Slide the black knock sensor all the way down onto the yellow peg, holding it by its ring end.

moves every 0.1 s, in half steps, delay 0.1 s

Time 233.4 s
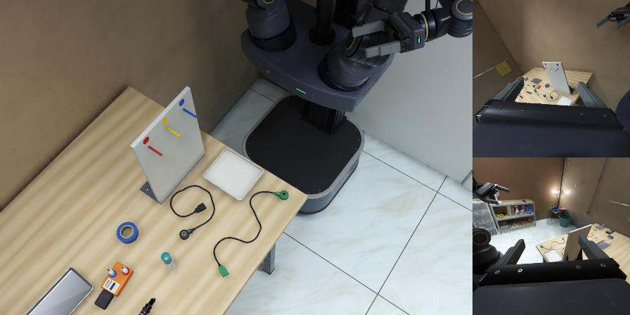C560 R456710511532519407408484465110e508689595 L554709444402514486493541591110e606693530

hold
L495504496
L486510490504498502495
L471520481508496504500
L455534472509494506496
L440546463512492507500
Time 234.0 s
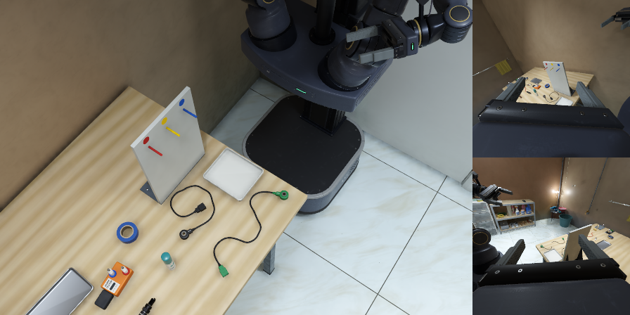C560 R456710511532519407408484465110e508689595 L550713441402512484490538592101e606692528

L431552457515490504495
L426558453516490502500
L423562453516490499496
L424562454514490496500
L425562456514492493495
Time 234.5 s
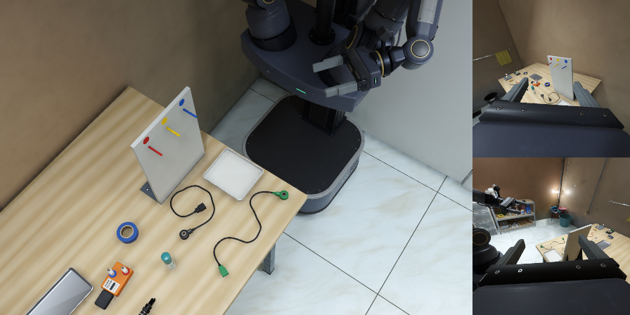C560 R456710511532519407408484465110e508689595 L528730428404514477481524595092e607684506

L424562454515492490500
L424562454514492488496
L424562454512492485500
L423564453512492485495
L424562454512492482500
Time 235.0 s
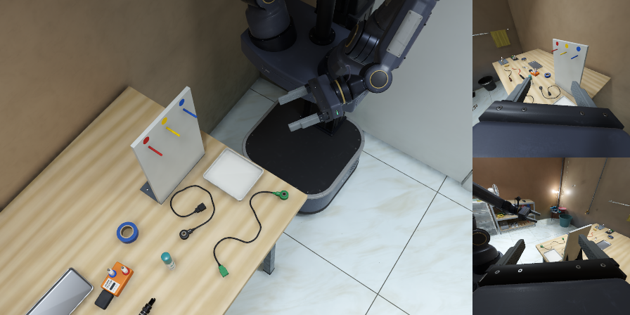C560 R456710511532519407408484465110e508689595 L509745417407527474477515596078e603681483

L425564456511492481496
L427562455511492481500
L426564453511490481495
L426564453510490479500
L427562455509488477496
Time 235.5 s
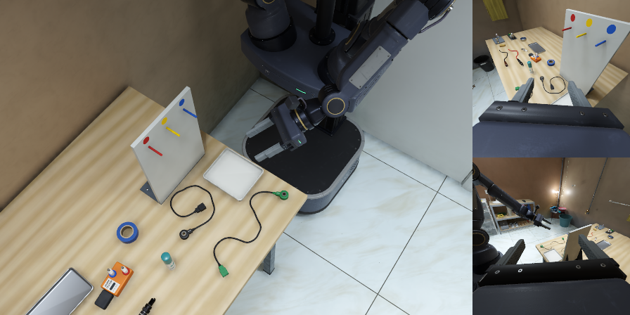C560 R456710511532519407408484465110e508689595 L489763405416546471472508596069e590685456

L426562453509486477500
L426562453508486476495
L427560452506484477500
L427560452506482479496
L427560452504480481500
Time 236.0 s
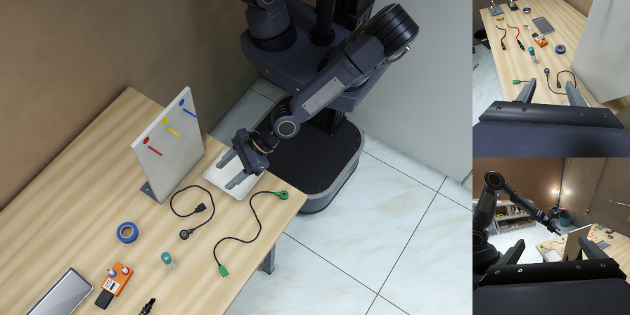C560 R456710511532519407408484465110e508689595 L469781393432565466462508592056e569694438

L432558452504478481497
L434558455507476481500
R503498501 L438562457509476484500
L447566461511476488500e420576481
L455570465516476492500e428582483
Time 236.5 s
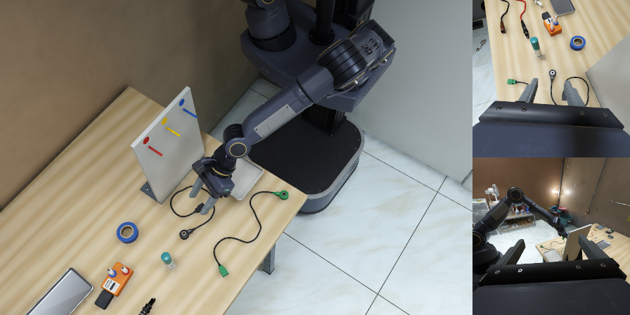C560 R455710511532519407408484465110e508689595 L451799381452578460446509583053e544711430

L464568471517478493500e443584483
L473560477516480494500
L479548483514484496500
L487530487509490499500
L494514494504494499500
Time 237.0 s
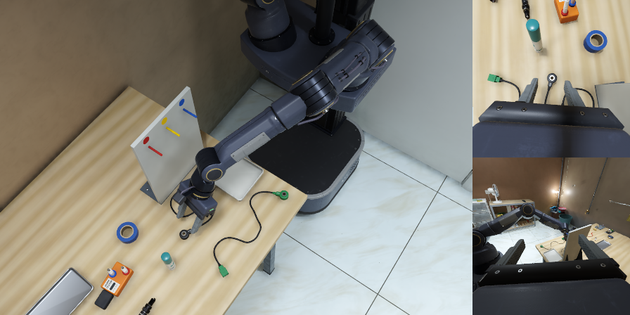C560 R455710511532519407408484465110e508689595 L442815374464586465432501573053e529732426

hold
hold
hold
L502500499
hold
L502502499
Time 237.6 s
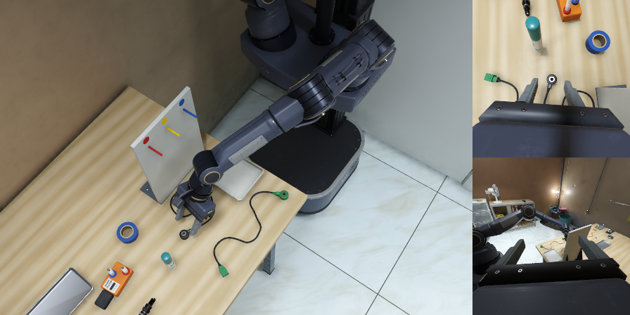C560 R455710511532519407408484465110e508689595 L441816374464587465431501572053e528735426

L500508500501500502497
L497520499501498502497
L493530497
L492534496
L493538493498498501495
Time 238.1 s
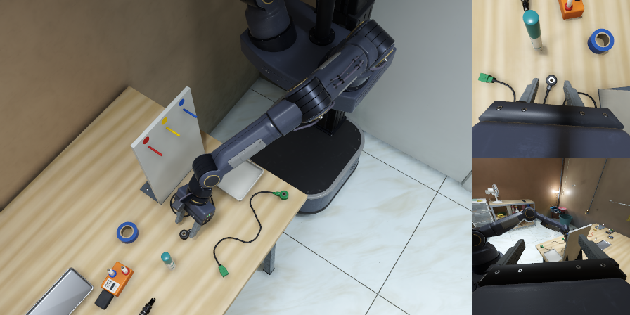C560 R455710511532519407408484465110e508689595 L440822373464587465430500572050e525741426

L493534493
L494526494
L497516495500500500500
L499510498
L500504500
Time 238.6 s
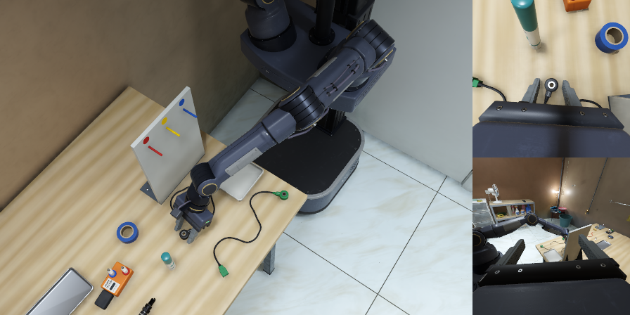C560 R455710511532519407408484465110e508689595 L438829371464587465429500571045e523747426

hold
hold
L501500502500500500460
L501500502500500500460
L501500502500500500460
L501500502500500500460
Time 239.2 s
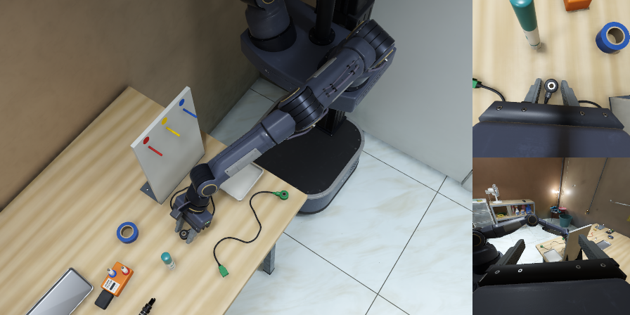C560 R455710511532519407408484465110e508689595 L438830371465587465429500571032e523748426

hold
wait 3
L502494499
L502484499
L503466501
L501450502
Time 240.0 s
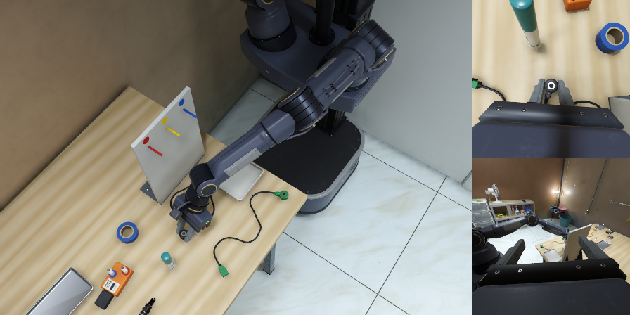C560 R455710511532519407408484465110e508689595 L438828371465587465429500571027e523747426

L501434502
L503422501
L503412501498502501500
L504414502496504501500e511452509
L505422504491506501500e513448513
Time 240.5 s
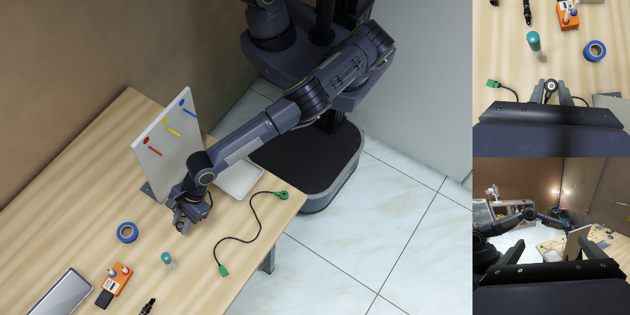C560 R455710511532519407408484465110e508689595 L438808371464586464430500572027e527734427

L503430505486510504500
L508442504481514508500
L508450509476520511500
L508456512477522513500
L508458512478522514500
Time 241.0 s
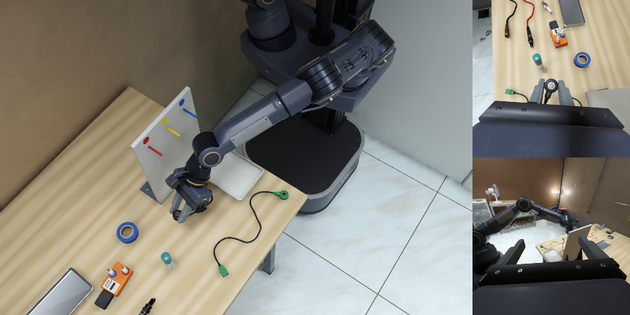C560 R455710511532519407408484465110e508689595 L439793373455578456438508578027e533721429

L509458513482524519500
L508460516486524522500
L508462516488524525500
L507466517491522526500
L506466520493522526500
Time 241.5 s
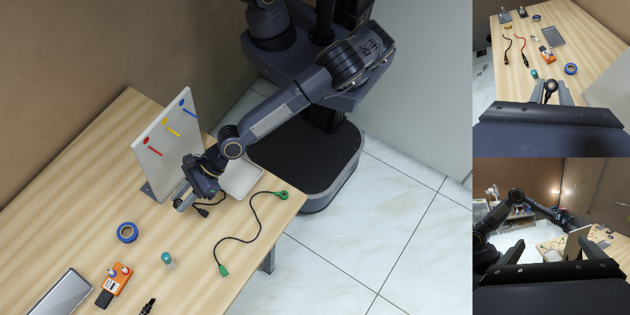C560 R455710511532519407408484465110e508689595 L441781377430558458456512589027e545709431

L506466520494522528500
L506468520497520531500
L506472520497520531500
L508474519498518533500
L506472520499518532500
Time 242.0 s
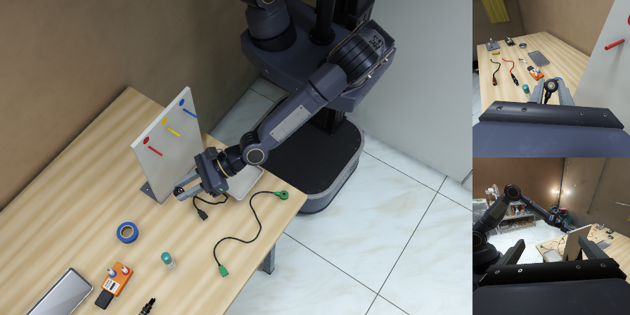C560 R455710511532519407408484465110e508689595 L442773382411535471472506596027e551708429

L506474520499520532500
L507476522501520531500
L507478522502520532500
L504480521501520531500
L506482520501522531500
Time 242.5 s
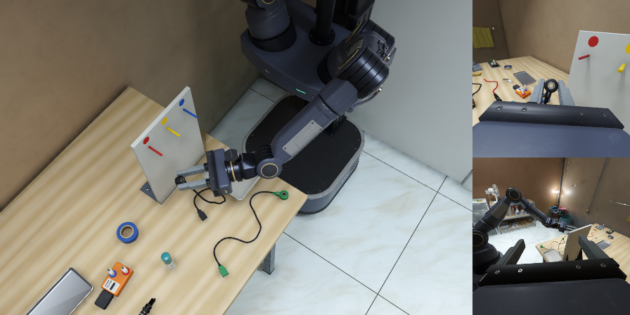C560 R455710511532519407408484465110e508689595 L443768387401510487487500599027e555713423

L507482522501522531500
L507482522501522531500
L507484522500522529500
L508486523497524528500
L508486523497524528500
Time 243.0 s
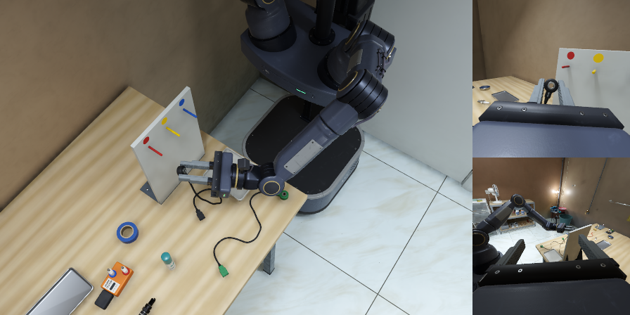C560 R455710511532519407408484465110e508689595 L445763393403479509510498600027e555727416

L509488521496524527500
L509490521493524526500
L510490522491526526500
L509490525489526524500
L508492523487524521500
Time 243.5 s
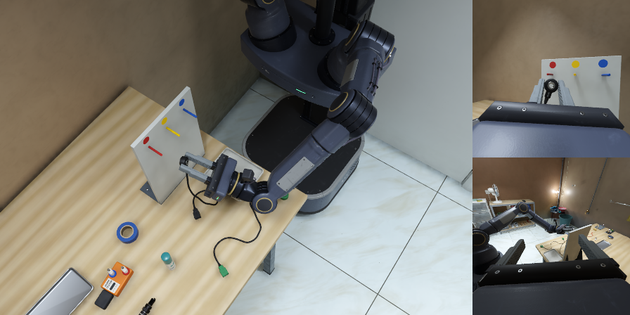C560 R455710511532519407408484465110e508689595 L447761398414460531530508595027e551737413

L510494522484524520500
L510496522482524519500
L509498521481524518500
L508498519481520515500
L508500516483516511500
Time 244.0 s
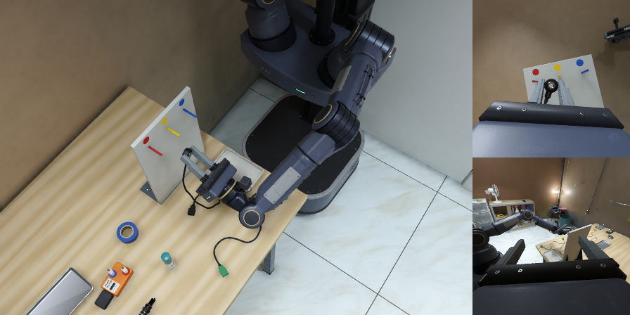C560 R455710511532519407408484465110e508689595 L449760404432453556548529583027e542749413

L506500513487512509500
L504498509492508506500
hold
L502498503498502501500
hold
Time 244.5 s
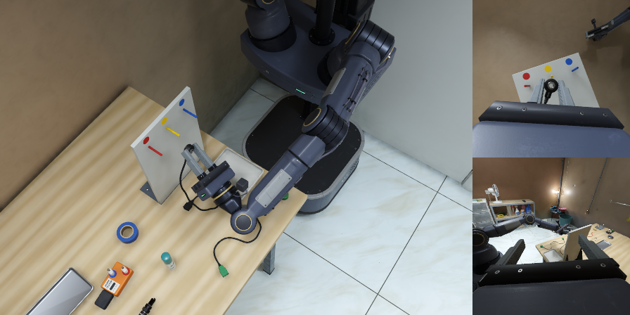C560 R455710511532519407408484465110e508689595 L450760406441455567553540574027e537755415

hold
hold
hold
L503496501
hold
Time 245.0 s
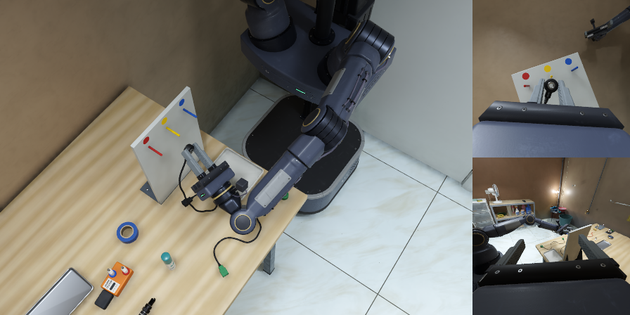C560 R455710511532519407408484465110e508689595 L450760406442455567554541574027e537755415

L504496502
hold
L503498501
hold
hold
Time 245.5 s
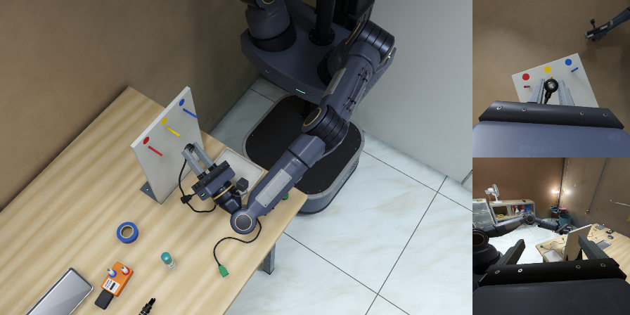C560 R455710511532519407408484465110e508689595 L450760406442455567554541574027e538755415

hold
hold
hold
hold
hold
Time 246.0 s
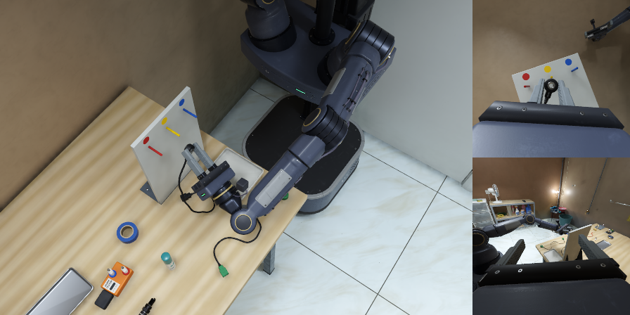C560 R455710511532519407408484465110e508689595 L450760406442455567554541574027e538755415

L501494504
L500490507
L499484513
L498480518501502502500
L495480518
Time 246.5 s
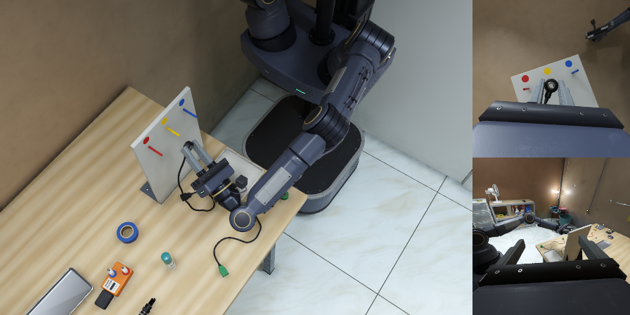C560 R455710511532519407408484465110e508689595 L449757408442455567554541574027e538753415

L494484516
L494490513
L492494510
L494496506
L498498504
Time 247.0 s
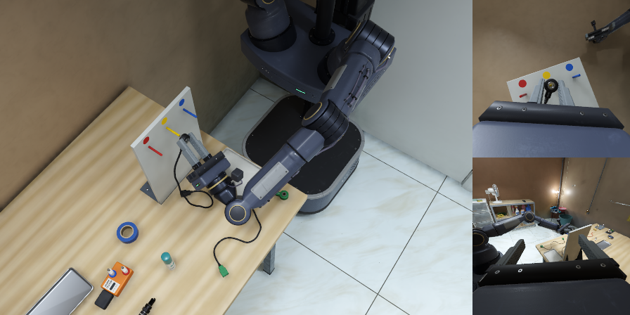C560 R455710511532519407408484465110e508689595 L447755411442454568554541574027e537750416

L501498504
hold
hold
hold
L503498501
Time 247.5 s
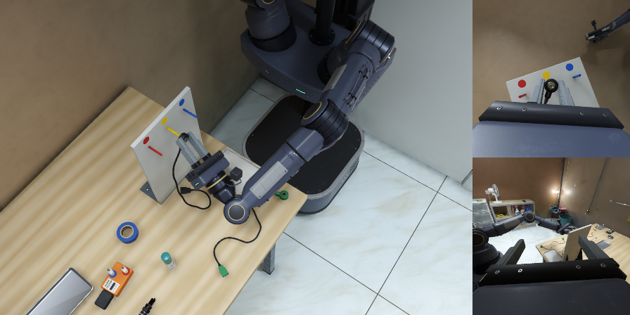C560 R455710511532519407408484465110e508689595 L447755412442454568554541574027e537749416

hold
hold
hold
hold
hold
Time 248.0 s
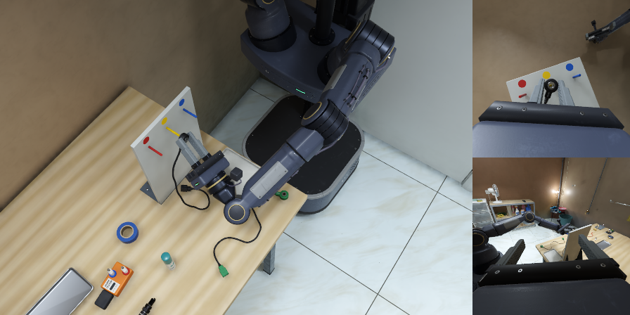C560 R455710511532519407408484465110e508689595 L447755412442454568554541574027e537749416

hold
hold
hold
L501498502
L499498503
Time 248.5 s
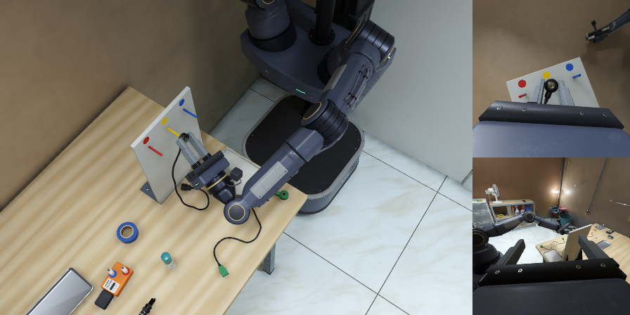C560 R455710511532519407408484465110e508689595 L447755412442454568554541574027e537750416

L496498505
L493498507
L491498508
L489498512e484498508
L482498517
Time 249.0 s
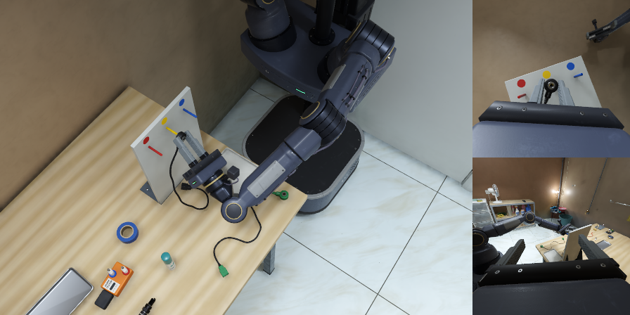C560 R455710511532519407408484465110e508689595 L445755413442454568554541574027e536750416

L477498520
L476498521
L477498520
L484498516
L488498511
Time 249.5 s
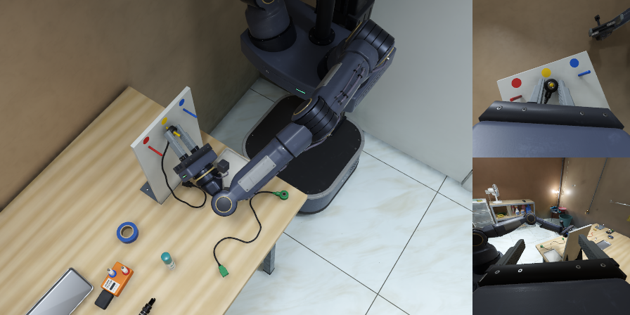C560 R455710511532519407408484465110e508689595 L438755418442454568554541574027e531750419

L494498506
L498498504
hold
hold
hold
